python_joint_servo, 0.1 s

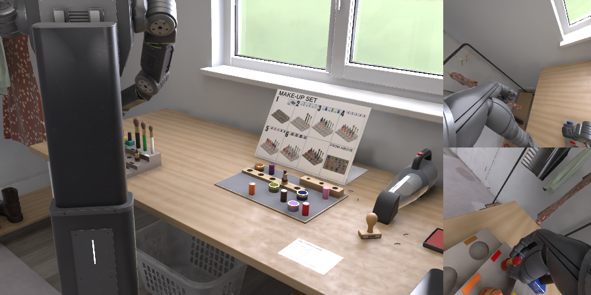R joints 39 -2 -58 36 50 -29 -23, 561 29 828, 0 0 -100, 67 74 0, 12, tips 12 24 105, 20 49 105, 5 48 105, -8 36 47, -18 35 43. L joints 131 25 -112 102 88 -69 77, 546 32 1351, 0 0 -100, -100 0 0, 81, tips 13 10 103, 18 -89 104, 3 -90 105, -11 -90 102, -24 -88 86. Torso joints 918. Base. Camera -1330 -223 1511, 92 -12 -36, -13 -99 0
right.servo_j([0.686, -0.029, -1.021, 0.632, 0.868, -0.514, -0.395])
right.gripper.move(0.012)
right.move_thumb(0.012, 0.024, 0.105)
right.move_index(0.020, 0.049, 0.105)
right.move_middle(0.005, 0.048, 0.105)
right.move_ring(-0.008, 0.036, 0.047)
right.move_little(-0.018, 0.035, 0.043)
left.servo_j([2.282, 0.437, -1.958, 1.786, 1.543, -1.199, 1.348])
left.gripper.move(0.081)
left.move_thumb(0.013, 0.010, 0.103)
left.move_index(0.018, -0.089, 0.104)
left.move_middle(0.003, -0.090, 0.105)
left.move_ring(-0.011, -0.090, 0.102)
left.move_little(-0.024, -0.088, 0.086)
torso.move(0.918)
base.move(0.000, 0.000, 0.000)

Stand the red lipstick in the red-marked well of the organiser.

right.servo_j([0.686, -0.029, -1.021, 0.631, 0.868, -0.513, -0.396])
right.gripper.move(0.017)
right.move_thumb(0.012, 0.021, 0.105)
right.move_index(0.020, 0.052, 0.105)
right.move_middle(0.005, 0.051, 0.105)
